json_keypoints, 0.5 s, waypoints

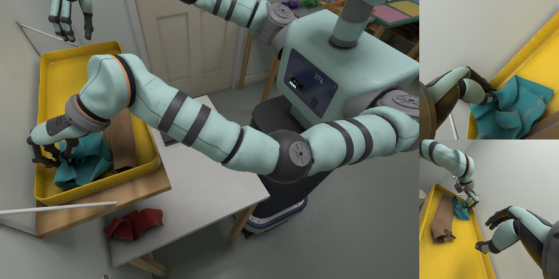R 651 -187 472, 25 32 -91, 56 72 41, 40, tips 13 13 104, 17 65 106, 3 66 105. L 742 42 369, 30 0 -95, -95 0 -30, 0, tips 11 -32 105, 18 -44 106, 3 -45 106. Base. Camera 583 335 709, -26 -53 -80, -91 41 3
{"right": {"points": [621.0, -225.7, 581.7, 633.8, -208.8, 459.8, 667.7, -165.4, 484.2], "thumb": [12.5, 12.9, 104.3], "index": [17.4, 65.5, 105.5], "middle": [3.2, 65.9, 105.2]}, "left": {"points": [705.7, 42.2, 483.8, 732.0, 42.4, 366.3, 751.2, 42.4, 372.3], "thumb": [10.5, -31.7, 105.1], "index": [18.0, -43.5, 105.8], "middle": [3.2, -45.3, 105.5]}, "base": [0.0, 0.0, 0.000]}

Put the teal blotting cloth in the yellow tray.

{"right": {"points": [621.1, -225.6, 581.8, 633.8, -208.8, 459.8, 667.7, -165.4, 484.2], "thumb": [12.7, 12.8, 105.1], "middle": [3.0, 65.9, 105.8]}, "left": {"points": [700.3, 42.3, 485.8, 713.9, 42.5, 364.3, 758.3, 42.5, 378.1], "thumb": [14.7, -21.0, 102.9], "index": [16.9, -61.2, 104.0], "middle": [3.8, -57.6, 104.6]}, "base": [0.2, 0.0, 0.000]}
